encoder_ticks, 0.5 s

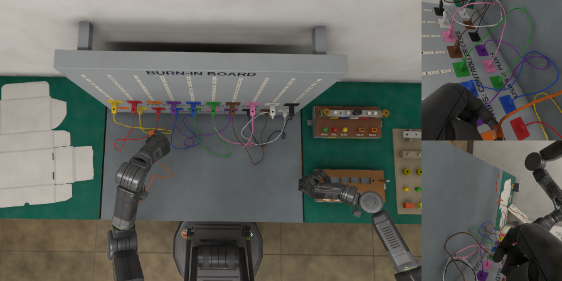R joints 10 75 -29 103 136 -45 -150, 411 -294 162, 73 34 -59, -43 90 0, 16, tips 17 25 106, 17 69 108, 7 44 74, -10 40 66, -21 39 60. L joints 28 23 -7 111 35 -90 -69, 521 251 224, 56 37 -74, -31 92 23, 3, tips 15 -35 124, 17 -61 125, 7 -45 62, -10 -43 56, -22 -42 51. Torso joints 383. Base. Camera 384 61 1275, 13 -1 -99, 1 -100 1
2157,2903,1712,3224,3591,1531,342,16,17,25,106,17,69,108,7,44,74,-10,40,66,-21,39,60,2366,2306,1964,3316,2442,1023,1268,3,15,-35,124,17,-61,125,7,-45,62,-10,-43,56,-22,-42,51,383,0,0,2048

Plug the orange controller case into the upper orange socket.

2157,2902,1712,3223,3590,1531,342,16,17,25,106,17,69,108,7,44,74,-10,40,65,-21,39,61,2341,2321,2047,3142,2700,1227,921,0,19,-49,119,17,-46,119,7,-45,62,-10,-43,56,-22,-42,50,384,0,0,2048
